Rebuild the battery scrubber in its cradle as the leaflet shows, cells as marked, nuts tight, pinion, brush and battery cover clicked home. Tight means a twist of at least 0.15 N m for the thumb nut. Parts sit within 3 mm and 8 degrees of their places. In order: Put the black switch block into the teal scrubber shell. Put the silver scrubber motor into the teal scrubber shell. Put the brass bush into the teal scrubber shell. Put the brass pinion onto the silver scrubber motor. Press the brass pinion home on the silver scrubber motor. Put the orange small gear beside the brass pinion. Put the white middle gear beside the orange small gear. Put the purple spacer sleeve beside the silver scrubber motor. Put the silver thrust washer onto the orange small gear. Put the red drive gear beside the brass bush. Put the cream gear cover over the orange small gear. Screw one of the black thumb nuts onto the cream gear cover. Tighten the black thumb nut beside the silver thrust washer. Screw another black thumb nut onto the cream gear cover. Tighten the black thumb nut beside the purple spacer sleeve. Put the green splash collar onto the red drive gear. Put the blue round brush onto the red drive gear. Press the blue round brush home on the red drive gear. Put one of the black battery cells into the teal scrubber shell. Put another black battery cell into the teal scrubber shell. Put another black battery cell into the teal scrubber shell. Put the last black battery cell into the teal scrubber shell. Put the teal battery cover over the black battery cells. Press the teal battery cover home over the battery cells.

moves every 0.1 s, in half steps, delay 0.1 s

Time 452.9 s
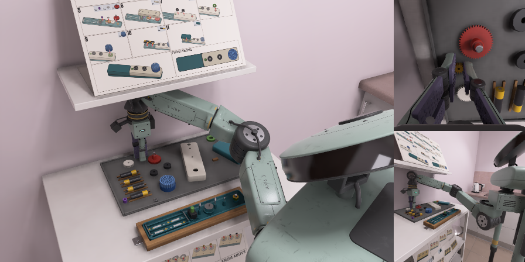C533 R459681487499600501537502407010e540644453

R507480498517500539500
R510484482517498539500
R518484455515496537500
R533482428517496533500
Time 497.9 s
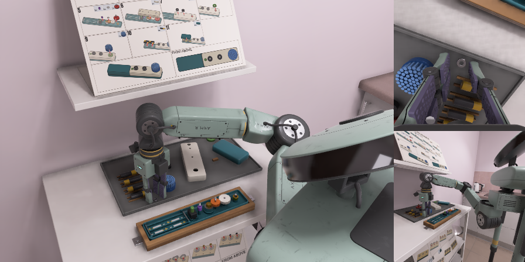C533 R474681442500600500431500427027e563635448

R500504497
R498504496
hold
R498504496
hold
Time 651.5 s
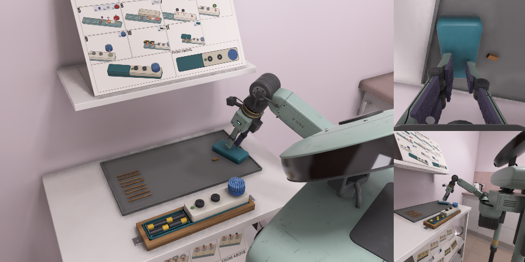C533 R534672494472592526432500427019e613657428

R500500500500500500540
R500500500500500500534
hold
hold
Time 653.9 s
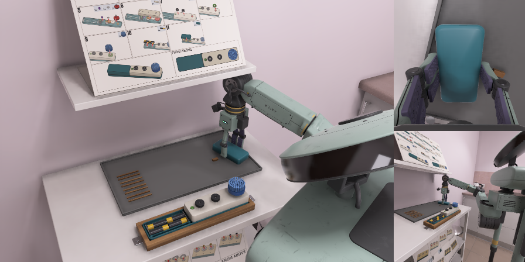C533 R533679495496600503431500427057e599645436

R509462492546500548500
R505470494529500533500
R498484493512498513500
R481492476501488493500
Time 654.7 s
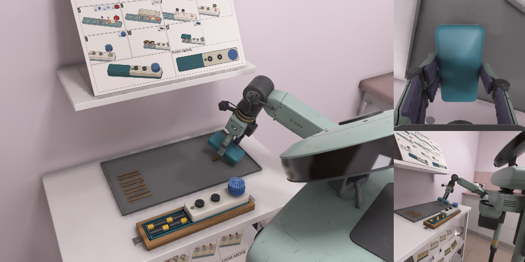C533 R527670485475593525443507418057e613649425

R423484396492456467500
R420484394489456470500e421452542
R418484390488456471500e407468555
R418486390487454473500e398476557
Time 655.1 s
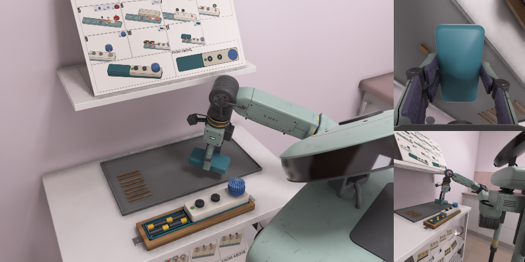C533 R512667464491598516473513405057e599637432

R420488391485454474500e394472546
R421492389486454480500
R427496395485456487500
R433504400487454494500
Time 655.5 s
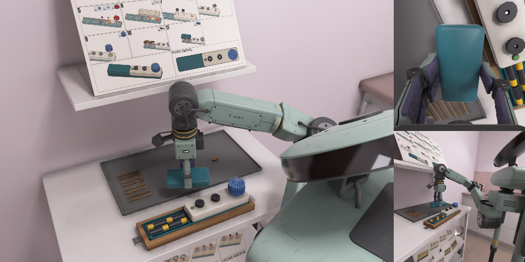C533 R496665441506600507507507400057e578631441

R441514409489456501500
R453524420491460511500
R469528436491468516500
R485528463494480513500
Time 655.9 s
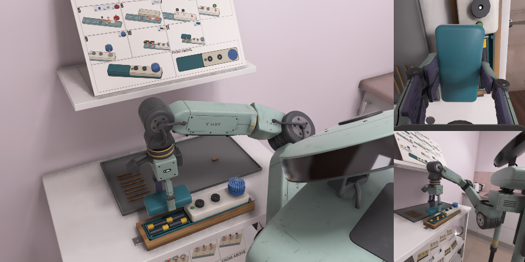C533 R484667422506600502538500407057e563631446

R493524486
R497514500
hold
hold
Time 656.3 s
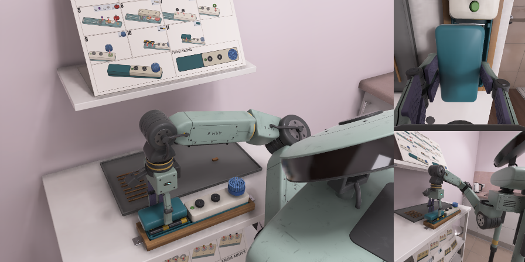C533 R482672417500600500546500411057e563635448

hold
R509500489
R518502479
R519504482
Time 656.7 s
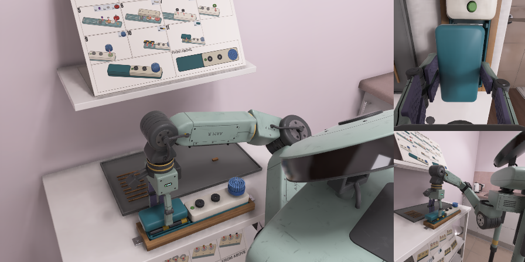C533 R483672416500600500546500411057e563635448

R512506492500502500500
R504510498
R500510500
R500510500
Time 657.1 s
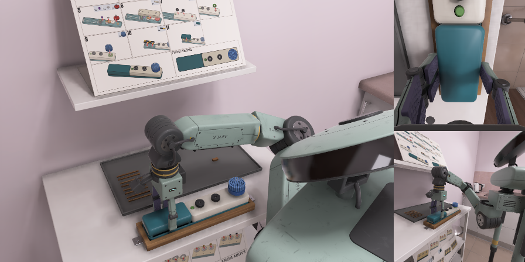C533 R485673414500600500545500411057e565636448

R500508500
R500508500
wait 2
R500498500501500498500
R500490500500500500500
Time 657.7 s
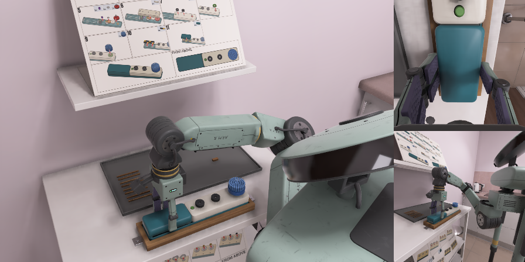C533 R485674414499600499545500411057e566637448

R500480500
R499478502
R488486514501500498500
R479496524
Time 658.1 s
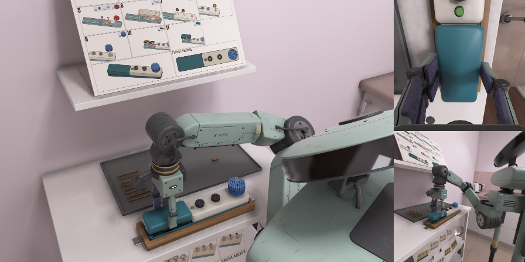C533 R485671414499600499545500411057e566635447

R483504520501500498500
R492506509
R499504502
hold
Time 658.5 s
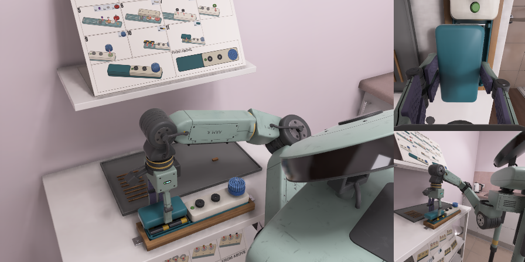C533 R482671418500600500545500411057e563635448

hold
hold
R509504487
R517506475
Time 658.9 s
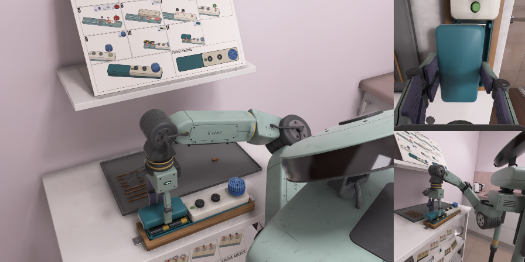C533 R482671417500600500545500411057e563635448

R518508479
R512506492
R506510500
R502510501
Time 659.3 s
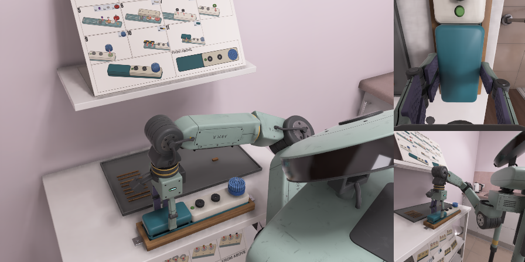C533 R485673414500600500545501411057e565635447

R502508501
hold
R503502503
R500502503
hold
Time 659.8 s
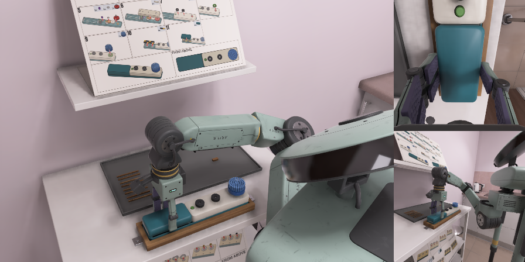C533 R485674414499600500545500411057e566636448

R499502502
R497502500
R498502499
R500502497
hold
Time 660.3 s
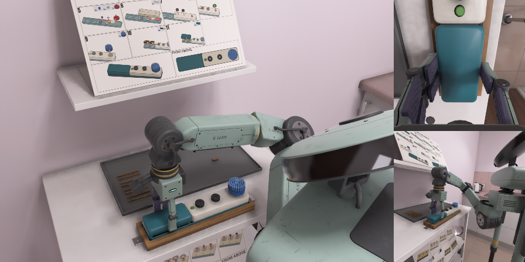C533 R485674414500600500545500411057e565636448

R504502498
hold
R503502503
hold
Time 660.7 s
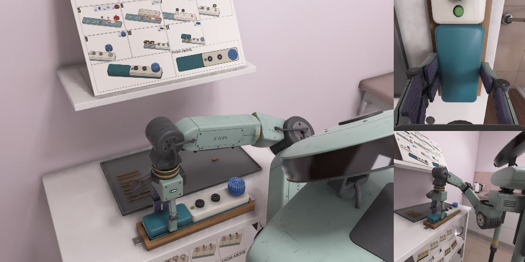C533 R485674414499600500545501411057e566636448

hold
R500502503
R499504502
R499508502
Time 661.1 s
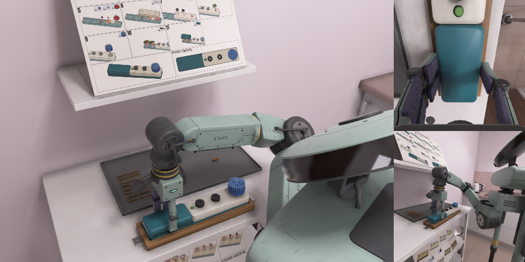C533 R485674414499600500545500411057e566636448

hold
R502506501500500497500
R502502501
hold
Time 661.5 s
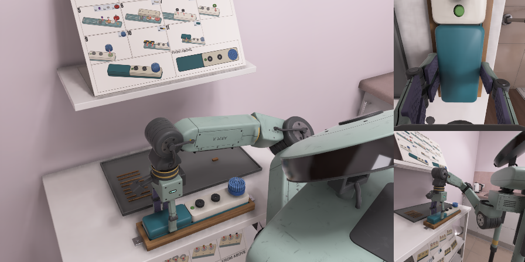C533 R485674414500600500545500411057e565636448

R502502501500500500510
R502502501500500500507
hold
hold
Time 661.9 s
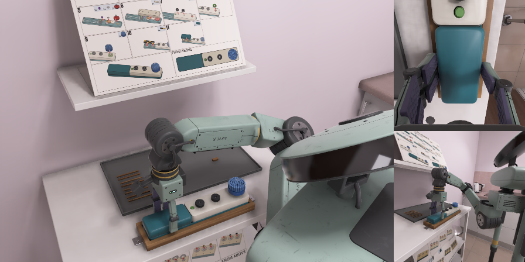C533 R485675414500600500545500411064e565637448

hold
R500490500
R498480499
R498472499
R500472500
